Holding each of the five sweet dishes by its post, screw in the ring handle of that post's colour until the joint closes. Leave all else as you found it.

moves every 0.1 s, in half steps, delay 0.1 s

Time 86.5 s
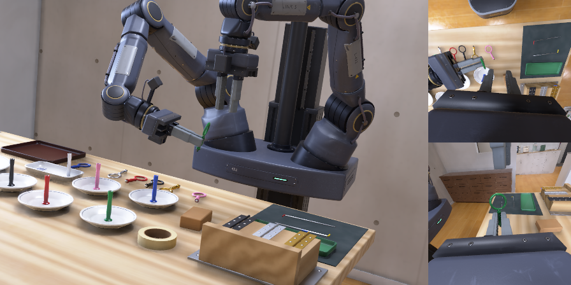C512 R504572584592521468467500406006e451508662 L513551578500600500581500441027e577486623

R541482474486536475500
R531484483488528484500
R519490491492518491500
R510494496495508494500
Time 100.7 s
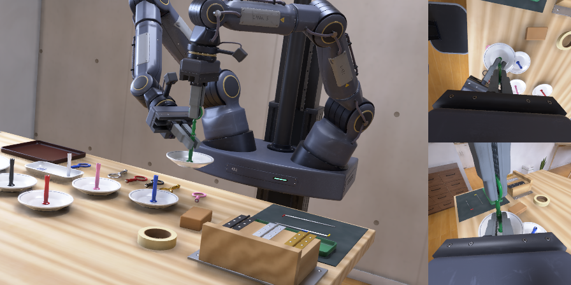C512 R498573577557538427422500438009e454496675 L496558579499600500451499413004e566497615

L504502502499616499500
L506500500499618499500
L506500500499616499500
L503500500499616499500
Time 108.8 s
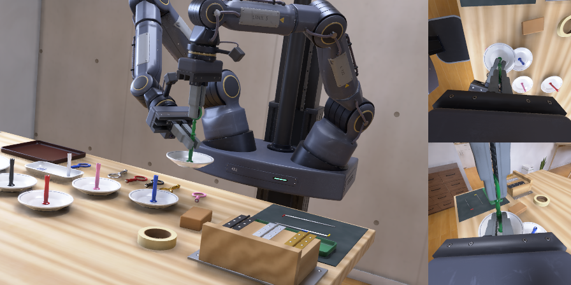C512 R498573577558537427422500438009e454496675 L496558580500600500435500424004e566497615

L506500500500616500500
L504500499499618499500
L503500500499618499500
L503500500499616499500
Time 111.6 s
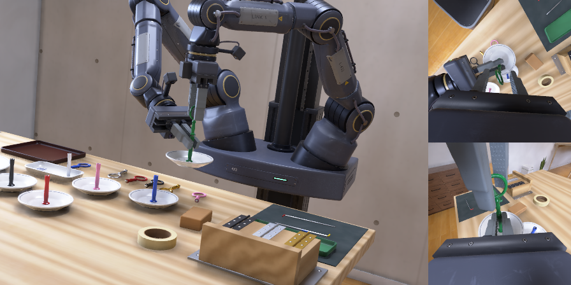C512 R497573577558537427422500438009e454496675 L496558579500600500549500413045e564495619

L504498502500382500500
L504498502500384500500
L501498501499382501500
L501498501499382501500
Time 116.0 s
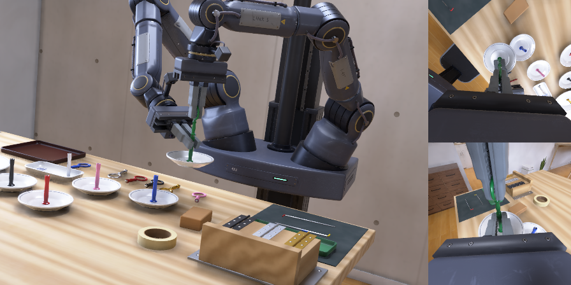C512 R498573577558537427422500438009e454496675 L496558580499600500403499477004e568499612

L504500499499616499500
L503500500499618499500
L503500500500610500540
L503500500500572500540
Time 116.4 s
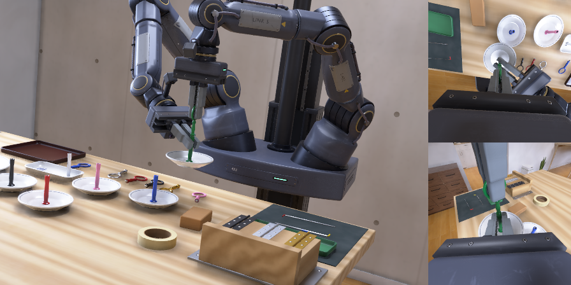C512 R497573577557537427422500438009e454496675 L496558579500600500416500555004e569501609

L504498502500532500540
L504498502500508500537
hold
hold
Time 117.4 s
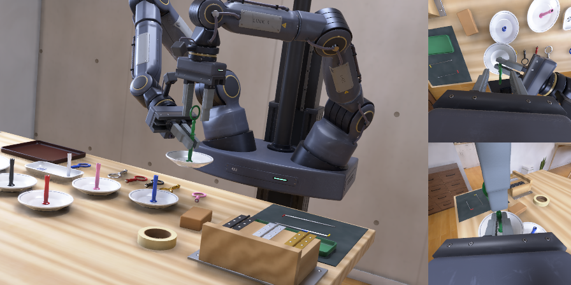C512 R497573577558537427422500438009e454496675 L496558579500600500419500558045e569501609

L503498503499384501500
L503498503500382500500
L501498501500384500500
L503498500500382500500
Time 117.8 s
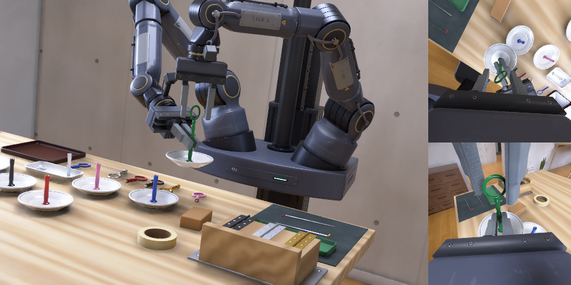C512 R497573577558537427422500438009e454496675 L496558580500600500402500480045e568499612

L503498500500382500500
L503498503501380501500
L501498501500384503500
L503498503500382500500
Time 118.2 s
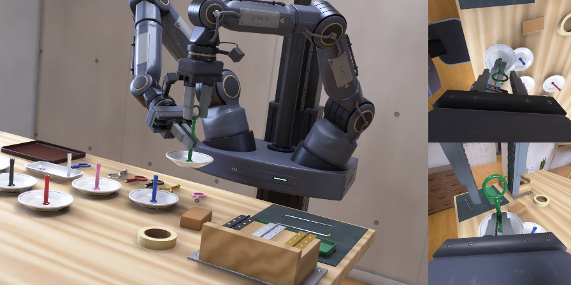C512 R497573577558537427422500438009e454496675 L496558579500600500449500414045e566497615

L504498502500384500500
L501500501500382500500
L503498500500380500500
L501498501501382501500
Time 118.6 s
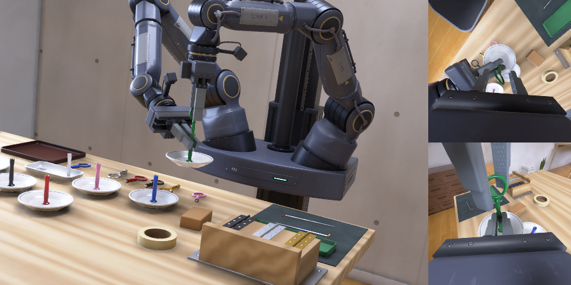C512 R497573577558537427422500438009e454496675 L496558579500600500530500405045e564495619

L503498500501382501500
L504498502500380500500
L504498502500380500500
L503498503500382500500
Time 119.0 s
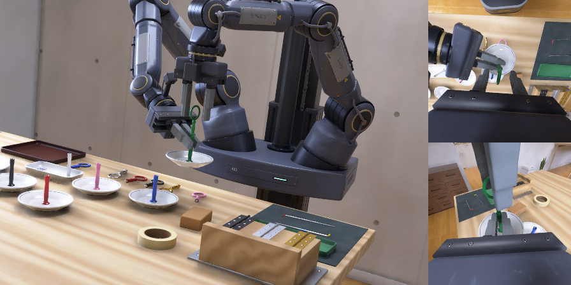C512 R497573577558537427422500438009e454496675 L496558579500600500595500469045e561494624

L503500500500382500500
L501500501500384500500
L503498500499384501500
L504498502499384501500
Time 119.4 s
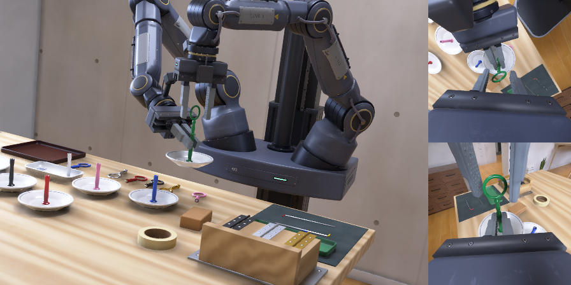C512 R497573577558537427422500438009e454496675 L496558579500600500591500541045e559494626

L504498502500384500500
L501498501501382501500
L501498501500382500460
L504498502500384500460
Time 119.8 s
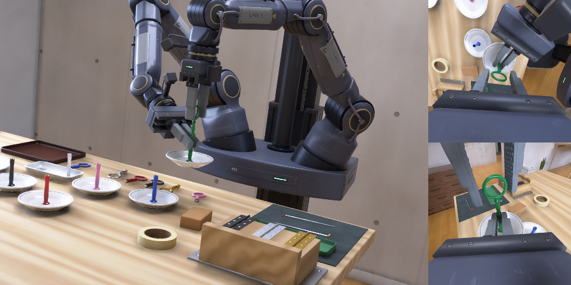C512 R497573577558537427422500438009e454496675 L496558579500600500532500595045e556494630

L504498502499392501460
L503498500499430501500
L501498501500470500500
L501500501500496500471
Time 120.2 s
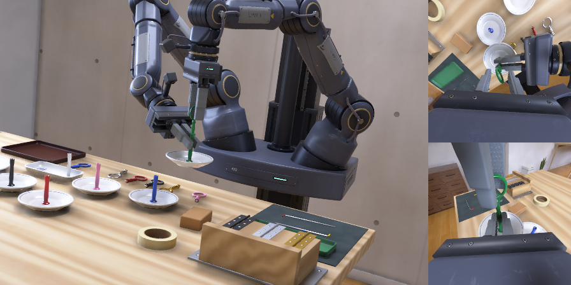C512 R497573577558537427422500438009e454496675 L496558579500600500460500592022e553494633

L503500500500500500500
L504498502
hold
hold
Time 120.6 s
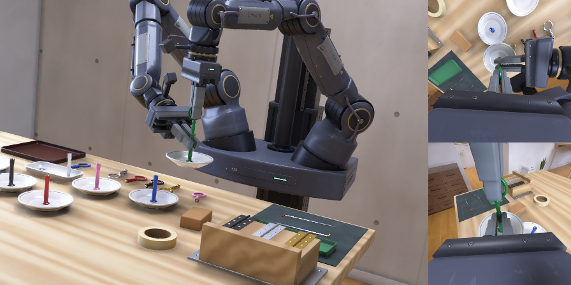C512 R497573577558537427422500438009e454496675 L496558579500600500460500592004e553494633

hold
L504500502500546500500
R501498501500498500500 L504500502500592500500
R501498501500496500500 L504500502500614500500
R501498501500494500500 L504500502500616500500
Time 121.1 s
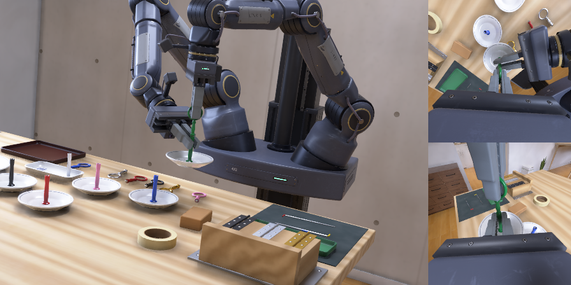C512 R497573577558537428422499437009e454496675 L496558579500600500499500600004e555493631

R503498500500492500500 L503500500500620500500
R503496500500490500500 L504498502501616499500
R503496500500488500500 L504498502501614499500
R501498501500486500500 L503498503500618500500
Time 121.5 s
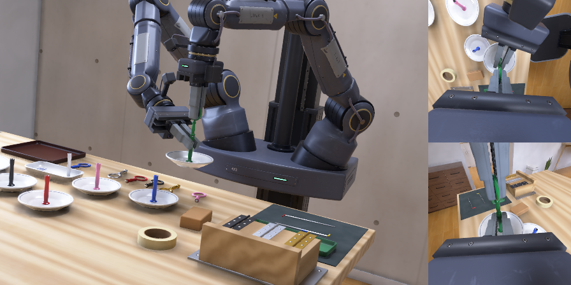C512 R498573577562538431426500433009e455497674 L496558579500600500566501575004e558493628

R501498501500486500500 L503500503500618500500
R501498501500486500500 L503500503501618499500
R504498502500486500500 L505500503500618497500
R503498500500486500500 L505500503500616497500
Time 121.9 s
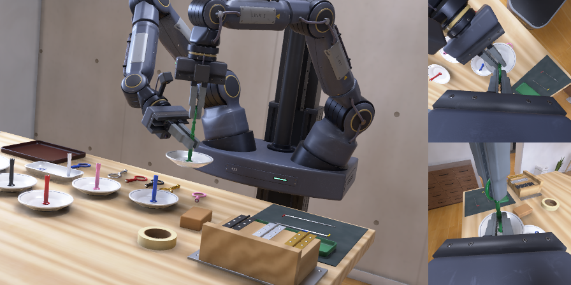C512 R498573577569538438433500426009e455498671 L496558579499600499600501501004e561494624

R503496500500486500500 L505498503501618499500
R501498501500486500500 L504500502501616499500
R501498501500486500500 L504500502500618497500
R501498501500486500500 L504500502500618497500
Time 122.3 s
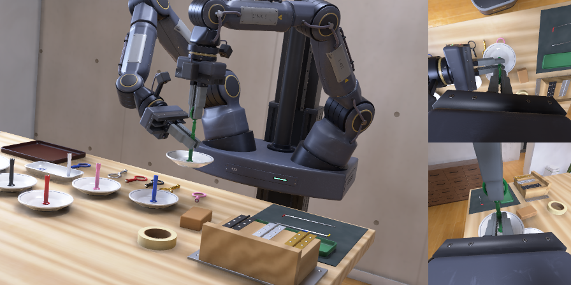C512 R498573577575538446442500419009e455499668 L496558579499600499561500420004e564495620

R501496501500486500500 L505498503500620497500
R501498501500486500500 L505500503500618497500
R501498501499486501500 L505500503500616497500
R500498503500486500500 L504500502500616497500
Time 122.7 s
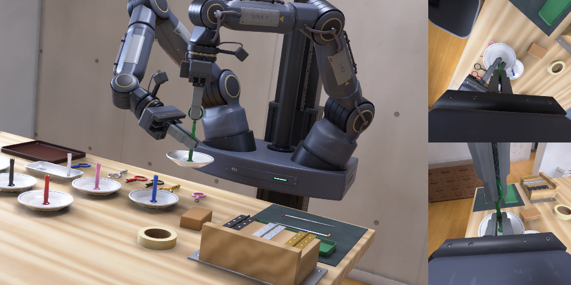C512 R498573578580537453450500414009e455501666 L496558579499600499491499400004e565496617

R500498503500486500500 L504500502500616497500
R500498503500486500500 L504500502500616497500
R501498501500488500500 L506500500500618500500
R501498501500488500500 L506500500500616500500
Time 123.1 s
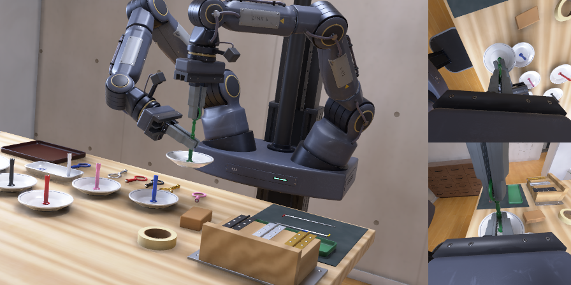C512 R498573578584537462459500409009e455503663 L496558580500600500420500439004e567498614

R501498501500490500500 L506500500499618499500
R500498503500492500500 L504500502499618499500
R500498503500496500500 L504500502499618499500
L504498502499612499540
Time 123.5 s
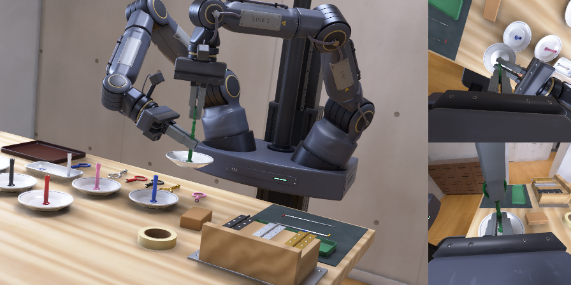C512 R498573578587538468465500406009e455505660 L496558579499600500401499517004e569500611

R501498501500498500500 L504500502501572499540
L504500502501534499540
L501498501500508500536
L501498501
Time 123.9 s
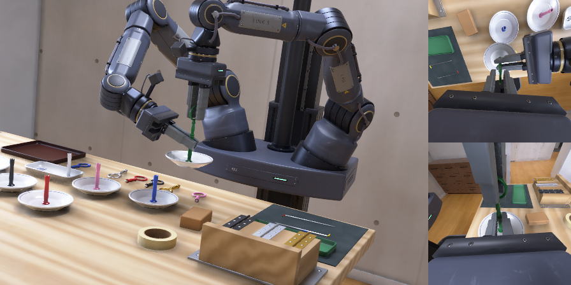C512 R498573578587538469467500406009e455505660 L496558579500600500425500567031e569501609

hold
hold
hold
hold
L503498503500454500500
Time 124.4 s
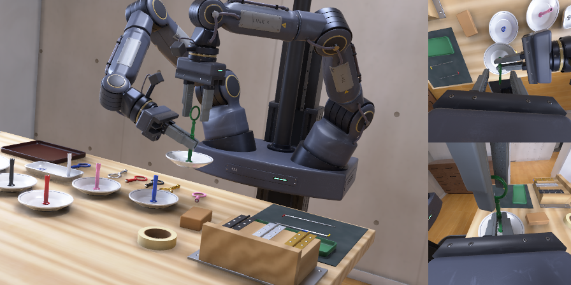C512 R498573578587538469467500406009e455505660 L496558579500600500425500566046e569501609

L503498503500408500500
L501498501500384500500
L501498501500384500500
L503498500500380500500
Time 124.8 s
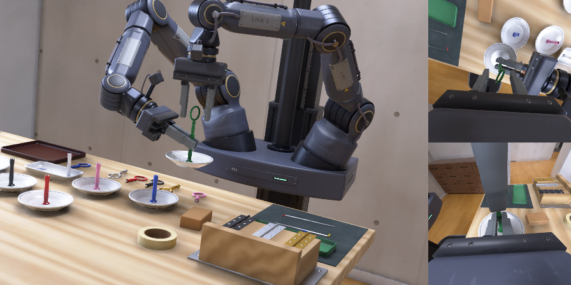C512 R498573578587538469467500406009e455505660 L496558579500600500401500510046e568500611

L504496502499382501500e495494510
L503498500499382501500
L503498500500384500500
L501498501501384501500
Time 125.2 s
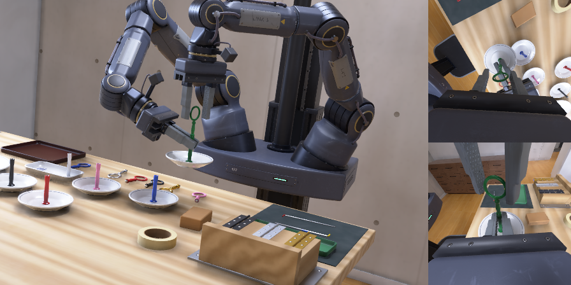C512 R498573578587538469467500406009e455505660 L496558579500600500433500426046e567498614

L503498503501382501500
L503498503500384500500
L504500502500384500500
L503500500500382500500
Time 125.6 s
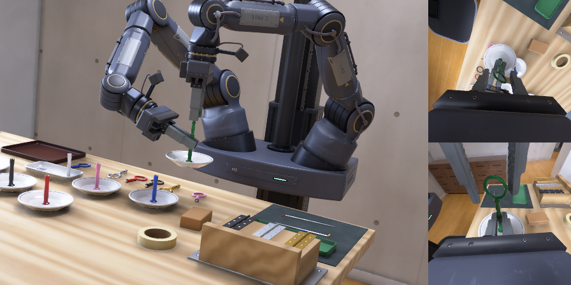C512 R498573578587538469467500406009e455505660 L496558580500600500510500400046e565496618

L503498500500382500500
L501498501500382500500
L501498501500384500500
L503498503500382503500
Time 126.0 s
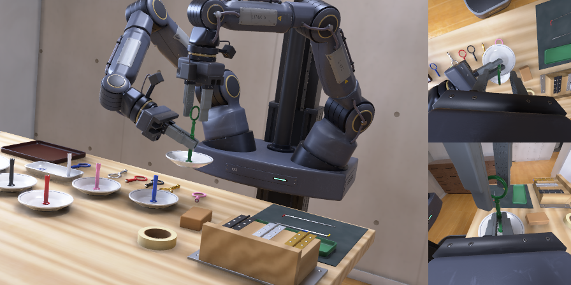C512 R498573578587538469467500406009e455505660 L496558579500600500580500441046e562495621

L504498502500382503500
L504498502500382500500
L503498500500382500500
L501498501500382500500
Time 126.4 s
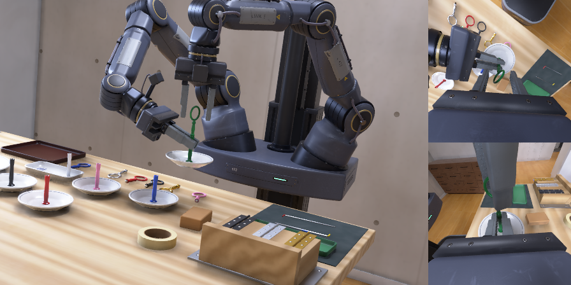C512 R498573578587538469467500406009e455505660 L496558579500600500600500510046e561494624

L503498503501384501500
L503500503501382501500
L503500500500380500500
L503498500500382500500
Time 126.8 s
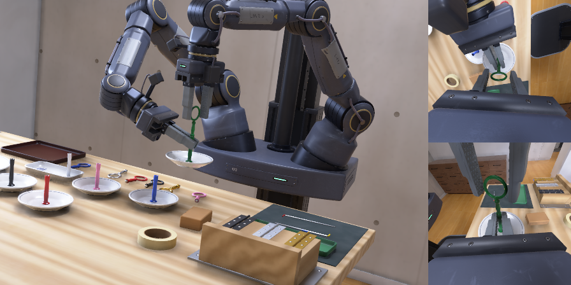C512 R498573578587538469467500406009e455505660 L496558579500600500551500586046e557494629

L503498500499384501460
L503498503499382501460
L503498503500390500460
L501498501500430500500
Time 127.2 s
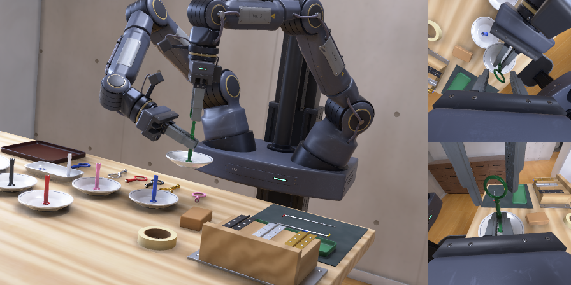C512 R498573578587538469467500406009e455505660 L496558580500600500481500598042e555494632

L503498500500470500466
hold
hold
hold
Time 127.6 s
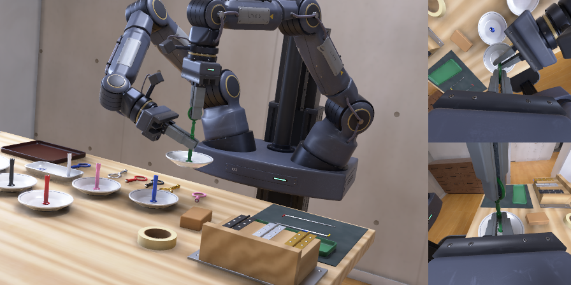C512 R498573578587538469467500406009e455505660 L496558579500600500460500591004e554494633

hold
L504498502500546500500
L504500502500592500500
L504500502500614500500
L501500501500618500500
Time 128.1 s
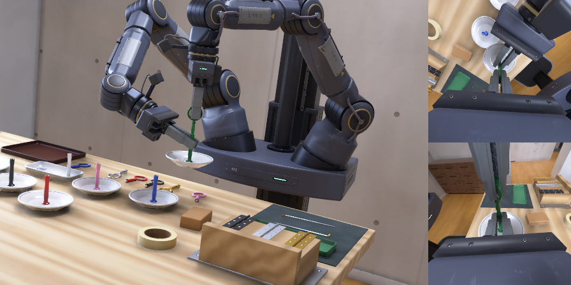C512 R498573578587538469467499406009e455505660 L496558579500600500509500600004e556494631

L503498503500618500500
L503498503500616500500
R503496500 L503498503501616499500
L503500503501614499500
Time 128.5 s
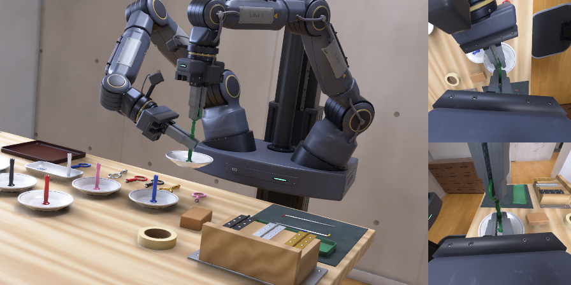C512 R498573578587538469467499406009e455505660 L496558579500600499573501568004e558493628

L503500503501616499500
L504500504501616499500
L504500504501618499500
L504500504501616499500
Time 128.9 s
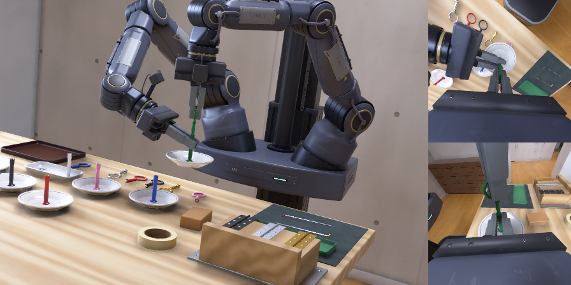C512 R498573578587538469467499406009e455505660 L496558579500600499600500492004e561494624

L505500503501614499500
L505500503503614497500
L505500503503614497500
L505500503500616497500
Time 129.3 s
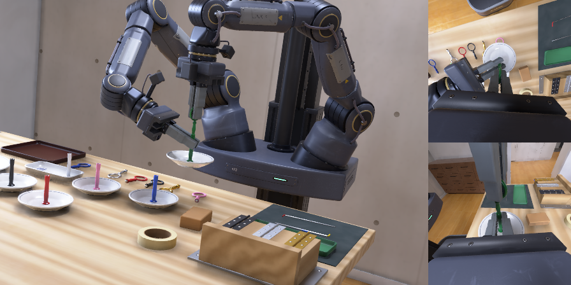C512 R499573578587538469467500406009e455505660 L496558579499600499562500421004e563495621

L505500503500616497500
L505500503500618497500
L505500503500618497500
L507500502500614497500
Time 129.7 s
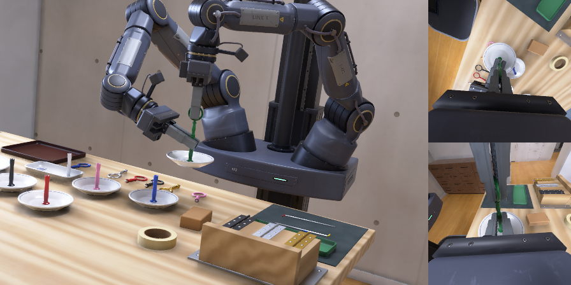C512 R499573578587538469467500406009e455505660 L496558579499600500484499401004e565496617

L506500500500614497500
L506502500500614497500
L506502500499618499500
L506500500499616499500
